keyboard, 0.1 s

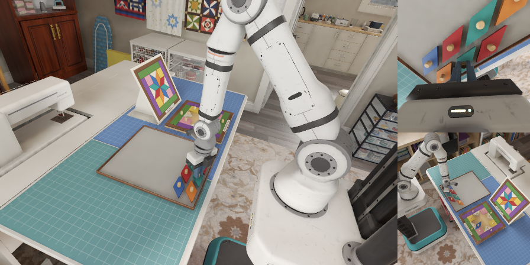R 76 624 575, -1 100 0, 76 0 66, 11. Base. Camera 662, 7 59 80, 99 -12 0

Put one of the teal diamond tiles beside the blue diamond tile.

> d1 r11 w2 x11
